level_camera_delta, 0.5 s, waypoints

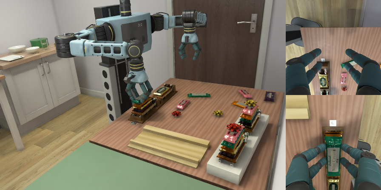R -51 447 967, 0 100 0, -85 0 52, 30, tips 19 -23 130, 19 24 130, -19 23 130, -19 -23 131. L 234 375 1308, 0 100 -1, 84 0 -54, 53, tips 18 34 131, 19 -35 131, -19 -35 131, -19 34 131. Base. Camera 544, -3 41 91, 100 8 0

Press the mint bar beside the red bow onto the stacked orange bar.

R500510500500500500485t500502499i500497499m500497499r500503499 L500500500500500500501t500500500i500500500m500499500r500501500 B500500500
